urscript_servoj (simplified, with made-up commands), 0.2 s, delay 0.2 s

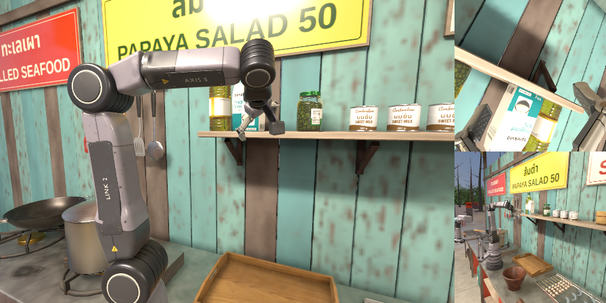R joints 30 -12 101 60 88 51, 297 27 635, 48 72 -51, -81 13 -58, 92. Camera 17 -415 630, 40 91 -11, 92 -40 0
servoj([0.5238, -0.2177, 1.7648, 1.0393, 1.5309, 0.8885])
rq_move(0)

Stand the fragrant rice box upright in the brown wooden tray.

servoj([0.4051, -0.0693, 1.5333, 1.0664, 1.6673, 0.4335])
